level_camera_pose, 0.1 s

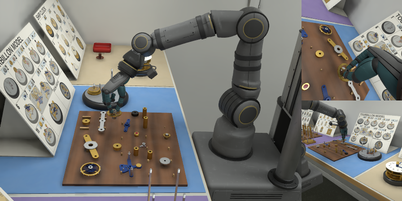R -81 531 916, 3 100 -5, -88 0 -47, 2, tips 13 27 104, 14 46 106, 5 37 57. Base. Camera 1477, 3 47 88, 100 -6 0
R480633479503600495412500453002t500500500i500500500m500500500 B500500500

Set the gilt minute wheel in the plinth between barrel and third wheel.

R471631496501600495403500475001t501505499i501494498
